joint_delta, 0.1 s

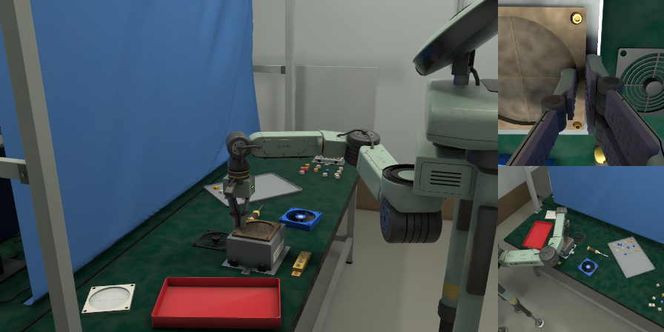R joints 72 99 -86 99 -80 92 -61, 706 -190 109, 0 0 -100, 100 -2 0, 7. Torso joints 604. Base. Camera 240 1002 712, 32 -89 -31, -94 -34 -2

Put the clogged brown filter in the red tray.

R500506506497507506500498 B500500500
